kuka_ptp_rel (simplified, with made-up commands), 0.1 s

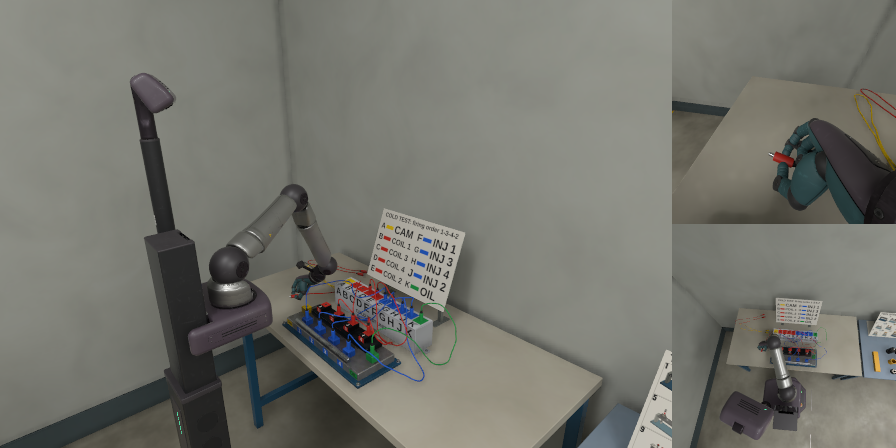R joints -20 69 -4 85 -111 -55 76, 433 280 39, -49 11 -87, 23 97 0, 2, tips 18 34 106, 19 58 108, 6 45 63, -10 42 56, -22 41 51. Torso joints 807. Base. Camera -355 -1091 903, 57 76 -32, 79 -61 -4

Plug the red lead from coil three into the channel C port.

PTP_REL {A1 0.37, A2 -0.37, A3 0.30, A4 0.54, A5 0.65, A6 0.34, A7 -0.75}
GRIP(0.0)
